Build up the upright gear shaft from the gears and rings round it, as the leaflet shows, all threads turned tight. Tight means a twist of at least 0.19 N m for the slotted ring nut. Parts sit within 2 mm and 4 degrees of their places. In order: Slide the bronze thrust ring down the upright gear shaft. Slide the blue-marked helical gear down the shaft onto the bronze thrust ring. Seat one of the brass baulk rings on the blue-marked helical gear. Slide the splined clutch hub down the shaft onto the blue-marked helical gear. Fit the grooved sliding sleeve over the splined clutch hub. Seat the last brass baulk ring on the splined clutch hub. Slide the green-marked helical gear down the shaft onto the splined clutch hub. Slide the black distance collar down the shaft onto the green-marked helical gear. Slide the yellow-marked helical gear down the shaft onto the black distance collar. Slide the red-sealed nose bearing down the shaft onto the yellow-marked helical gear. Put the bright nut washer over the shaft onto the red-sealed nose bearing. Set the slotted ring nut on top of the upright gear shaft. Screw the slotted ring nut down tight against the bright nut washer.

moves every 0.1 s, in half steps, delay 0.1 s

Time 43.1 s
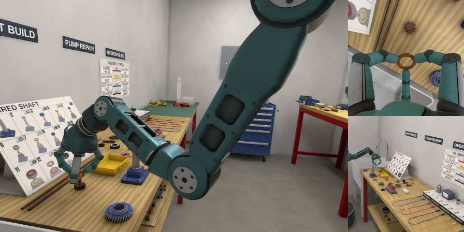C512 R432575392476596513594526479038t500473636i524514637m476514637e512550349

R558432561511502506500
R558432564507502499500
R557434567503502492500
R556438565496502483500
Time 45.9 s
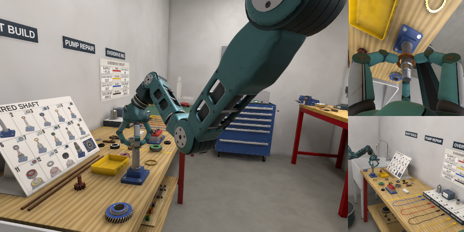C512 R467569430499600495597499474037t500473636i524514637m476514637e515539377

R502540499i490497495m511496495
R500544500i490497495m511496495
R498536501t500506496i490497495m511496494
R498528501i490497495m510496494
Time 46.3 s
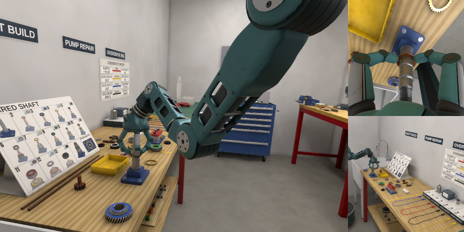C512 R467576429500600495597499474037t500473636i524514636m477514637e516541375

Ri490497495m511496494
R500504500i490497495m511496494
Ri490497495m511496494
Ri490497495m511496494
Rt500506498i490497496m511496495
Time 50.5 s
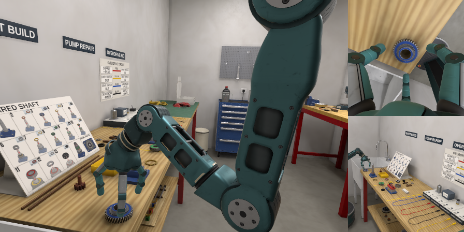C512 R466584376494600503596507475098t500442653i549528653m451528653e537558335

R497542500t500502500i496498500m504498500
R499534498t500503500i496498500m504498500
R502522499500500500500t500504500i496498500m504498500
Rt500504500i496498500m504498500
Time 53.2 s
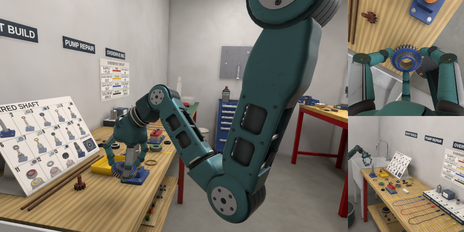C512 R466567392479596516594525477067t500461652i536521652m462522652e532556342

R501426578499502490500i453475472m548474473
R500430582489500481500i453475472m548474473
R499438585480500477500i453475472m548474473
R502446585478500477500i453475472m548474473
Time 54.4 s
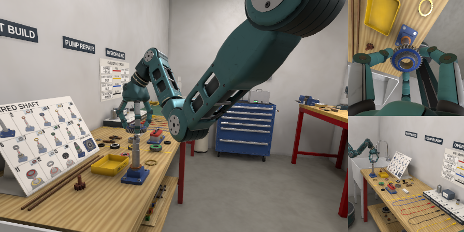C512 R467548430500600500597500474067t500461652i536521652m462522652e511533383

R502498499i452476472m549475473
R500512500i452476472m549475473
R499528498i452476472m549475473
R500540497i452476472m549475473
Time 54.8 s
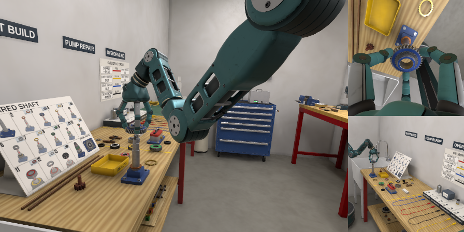C512 R467550430500600500597500474067t500461652i536521652m462522652e511534381

R500540497i452476472m549476473
R502536499i452476472m549476473
R500532500i452476472m549476473
R500532500i452476472m549476473
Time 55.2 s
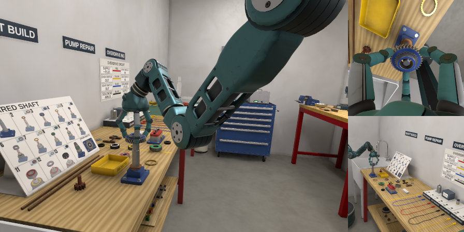C512 R467558430500600500597500474067t500461652i536521652m462522652e513537379

R502534499i452476472m549476473
R502534499i452476472m549476473
R502532499i452477472m549476473
R502536499i452477471m549476472
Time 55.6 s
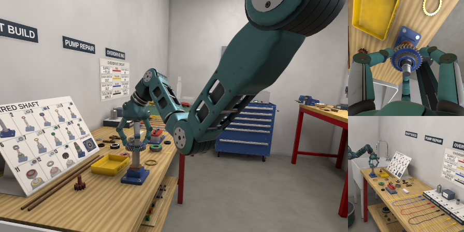C512 R467565430500600500597500474067t500461652i536521652m462522652e515539376

R500540500i452477471m549476472
R500538500i452477471m549476472
R499534498i451477471m550476472
R499528498i451477471m550476472
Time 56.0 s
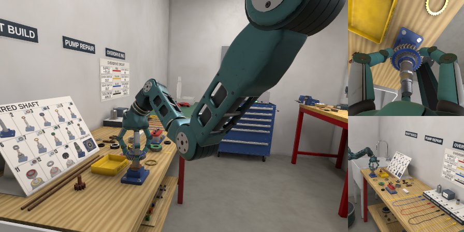C512 R467575430500600500597500474067t500461652i536521652m462522652e516542373

R500522500i451477471m550476472
Rt500535485i451477472m550476472
R500502500i451477472m550476472
Ri451477471m550476472
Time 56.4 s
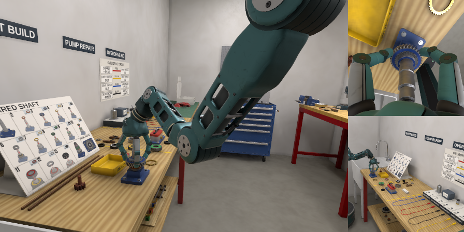C512 R467579430500600500597500474067t500460652i536521652m462522652e517543372

Ri451477471m550476472
R500500500t500527490i461481482m540480482
Rt500510498i485493497m515493497
R500498500t500499500i500500501m500500501
Rt500499500i501500500m499500500
Rt500499500i501501500m499501500
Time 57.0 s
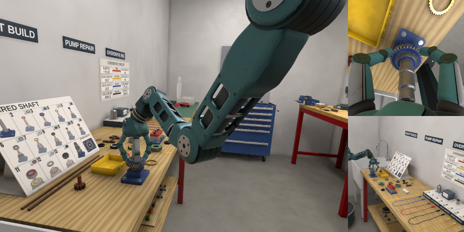C512 R467579430500600500597500474069t500459652i537521653m460523653e517543372

Rt500497500i502501499m498501499
Rt500496500i503502500m498501500
Rt500496500m499500500
Rm501500500
Rt500498501
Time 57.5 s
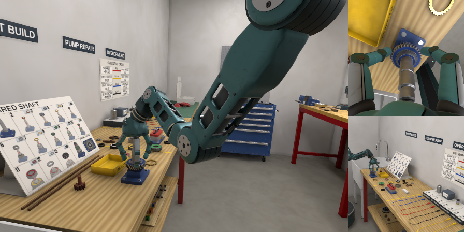C512 R467579430500600500597500474076t500454652i540523652m459523652e517543372

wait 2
R502476499t500494500i505503500m496503500
R502448499t500493500i507504500m494503500
R498414501
R497396500i503502500
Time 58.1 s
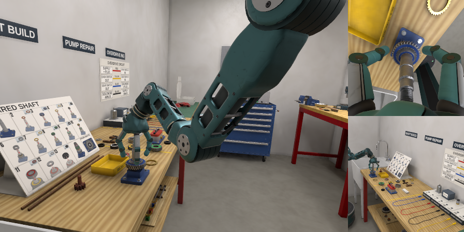C512 R467574430500600500597500474084t500449653i543525652m457525652e516542373

R489388502504502505500
R477396504511506509500
R454418508517508517500
R435444511521510524500
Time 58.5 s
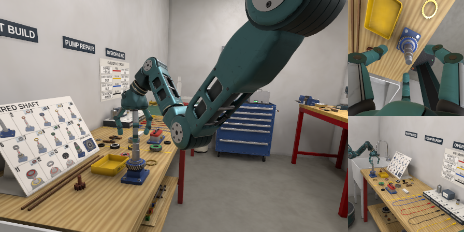C512 R465552430496600504596504473090t500447653i546526652m454527652e512536379

R424468513524510527500
R418484515524510527500
R408498516519510526500
R407508517514510522500
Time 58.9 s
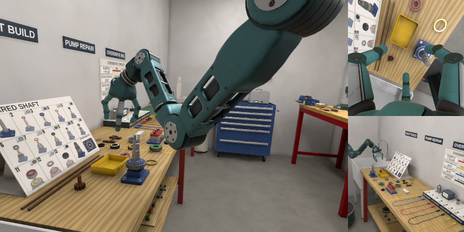C512 R447544434478595522590529468090t500447653i546526652m454527652e507536375

R422518514507508515500
R447522512
R474516507501502502500
hold
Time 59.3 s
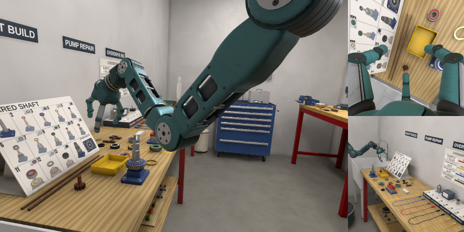C512 R433547437471592527586537465090t500447653i546526652m454527652e503535374

R500500500
hold
hold
B500500494
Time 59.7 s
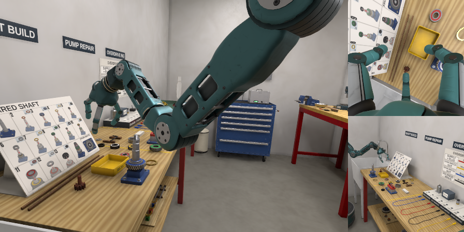C512 R432547437471592528586537465090t500447653i546526652m454527652e503535373

B500500484
B500500470
R503498503 B500500459
B500500448
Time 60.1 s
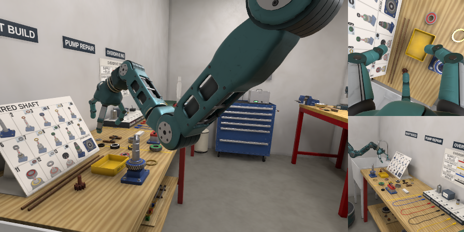C512 R439547443473592529584537460090t500447653i546526652m454527652e507535377

R503500503 B500500439
B500500431
R503500500 B500500426
B500500421
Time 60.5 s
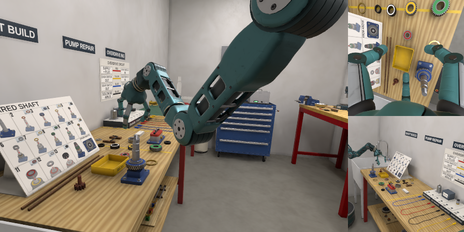C512 R460547460478592533577537448090t500447653i546526652m454527652e516535384

B500500418
B500500417
B500500418
R500500500 B500500421
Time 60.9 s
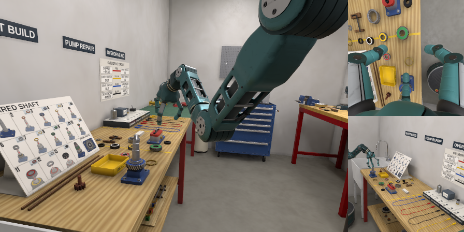C512 R500547480487592538561537430090t500447653i546526652m454527652e536535393

B500500426
B500500433
B500500441
B500500452
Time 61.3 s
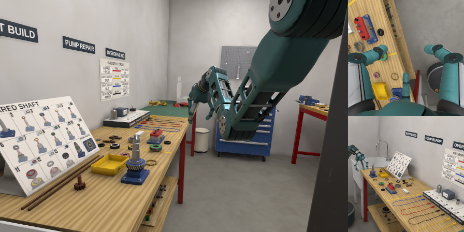C512 R535547488495592539545537419090t500447653i546526652m454527652e552535395

R497500500 B500500462
B500500473
R496500498 B500500485
R496500498 B501500496
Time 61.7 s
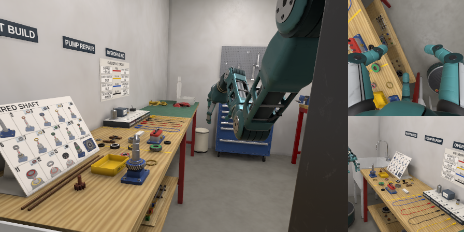C512 R552547490498592540537538415090t500447653i546526652m454527652e558535395

B506500500
R498500501 B512500499
B519500496
B526500494
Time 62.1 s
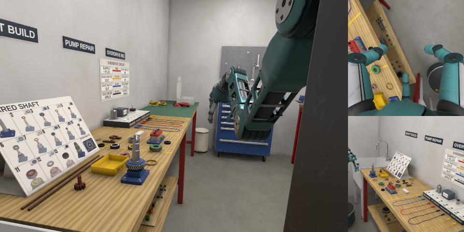C512 R553547492499592540536538415090t500447653i546526652m454527652e558535399

B533500493
B539500492
B543500491
B549499489
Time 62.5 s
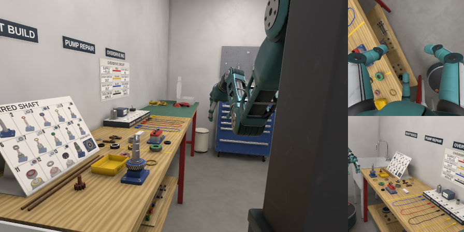C512 R556547504500592540535538414090t500447653i546526652m454527652e559535410

B554499488
B559499488
B563499489
B567499487
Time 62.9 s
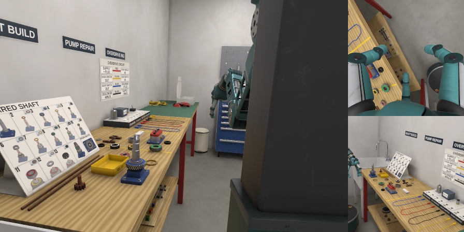C512 R562547526501592540532538413090t500447653i546526652m454527652e562535432

B570499486
B573499486
B574499485
B576499485
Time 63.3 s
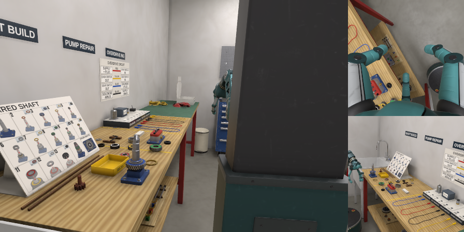C512 R571547558503592540528537412090t500447653i546526652m454527652e568535468

B577499484
B577499484
B577499484
B576499485
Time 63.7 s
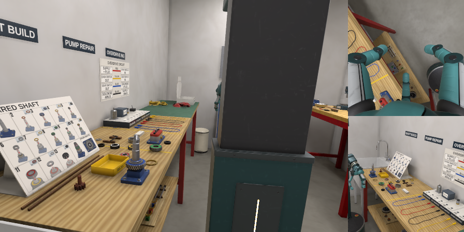C512 R581547586504592540524537411090t500447653i546526652m454527652e573535491

B575499485
B572499485
B570499485
B566499486
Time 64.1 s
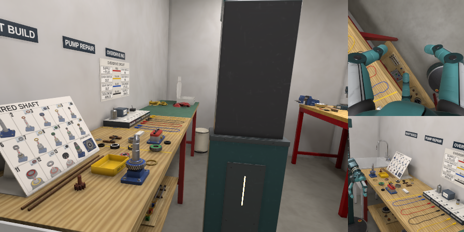C512 R594548619506592539520537409090t500447653i546526652m454527652e583535528

B562499488
B558499489
B554499490
B549499490
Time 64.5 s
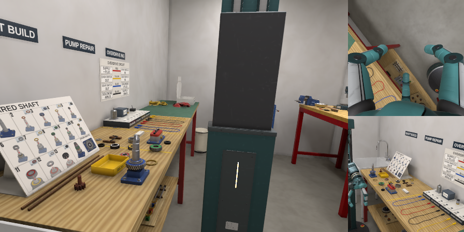C512 R605548643508592539516537409090t500447653i546526652m454527652e590535552

B544499492
B538500493
B531500495
B525500495
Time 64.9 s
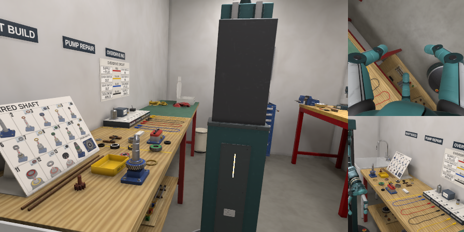C512 R613548659509592539514537408090t500447653i546526652m454527652e595535567

B518500495
B512500497
hold
B502500502
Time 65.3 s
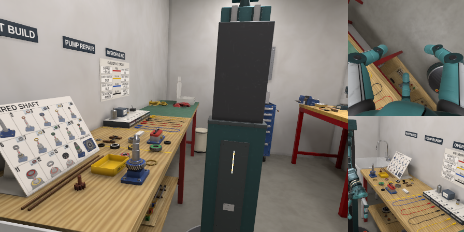C512 R616548665509592539513537408090t500447653i546526652m454527652e597535572

B501500507
B502500514
B502500521
R498502504 B504500528
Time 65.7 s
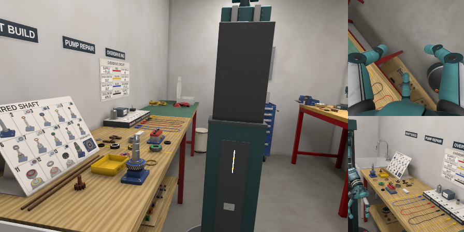C512 R613547666508592539515538409090t500447653i546526652m454527652e596535573

B505500534
R497498500 B506500540
B506500546
B507500552
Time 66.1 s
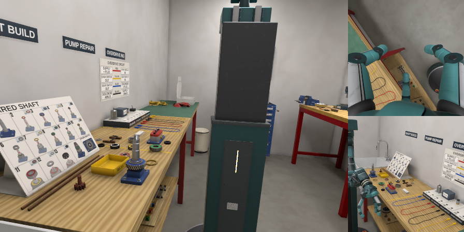C512 R595547671504592540525538411090t500447653i546526652m454527652e586535578

B507500557
R498502501 B508500561
B509500566
R497500500 B510500570
